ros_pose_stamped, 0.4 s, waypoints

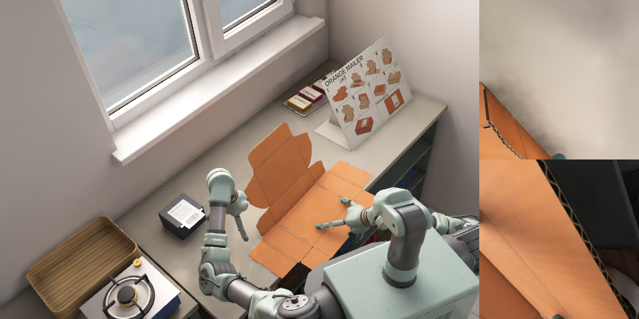R 469 -120 -16, 61 30 -73, -71 61 -34, 142, tips 0 -82 147, 71 41 146, -72 41 146. L 592 178 50, 12 -25 -96, 77 64 -7, 142, tips 0 81 147, 71 -41 147, -71 -41 147. Base. Camera -380 391 1291, 70 -17 -70, -35 -93 -13
right_pose: {position: {x: 0.4693, y: -0.1199, z: -0.0159}, orientation: {x: -0.439, y: 0.820, z: -0.013, w: 0.367}}
right_gripper: {position: 0.1421}
right_thumb: {thumb_x: 0.0000, thumb_y: -0.0824, thumb_z: 0.1465}
right_index: {index_x: 0.0707, index_y: 0.0414, index_z: 0.1464}
right_middle: {middle_x: -0.0722, middle_y: 0.0411, middle_z: 0.1464}
left_pose: {position: {x: 0.5916, y: 0.1781, z: 0.0495}, orientation: {x: 0.416, y: 0.899, z: -0.088, w: 0.109}}
left_gripper: {position: 0.1421}
left_thumb: {thumb_x: 0.0000, thumb_y: 0.0815, thumb_z: 0.1470}
left_index: {index_x: 0.0706, index_y: -0.0407, index_z: 0.1470}
left_middle: {middle_x: -0.0708, middle_y: -0.0412, middle_z: 0.1468}
base: {forward: 0.0000, left: 0.0000, turn_left: 0.000}

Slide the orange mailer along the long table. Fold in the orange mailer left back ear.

right_pose: {position: {x: 0.4676, y: -0.1214, z: -0.0223}, orientation: {x: -0.441, y: 0.823, z: -0.012, w: 0.358}}
right_gripper: {position: 0.1342}
right_thumb: {thumb_x: 0.0000, thumb_y: -0.0762, thumb_z: 0.1491}
right_index: {index_x: 0.0706, index_y: 0.0413, index_z: 0.1465}
right_middle: {middle_x: -0.0593, middle_y: 0.0401, middle_z: 0.1504}
left_pose: {position: {x: 0.5867, y: 0.1875, z: 0.0463}, orientation: {x: 0.397, y: 0.911, z: -0.069, w: 0.088}}
left_gripper: {position: 0.1389}
left_thumb: {thumb_x: 0.0000, thumb_y: 0.0775, thumb_z: 0.1470}
left_index: {index_x: 0.0666, index_y: -0.0387, index_z: 0.1470}
left_middle: {middle_x: -0.0668, middle_y: -0.0382, middle_z: 0.1468}
base: {forward: 0.0001, left: 0.0001, turn_left: 0.000}
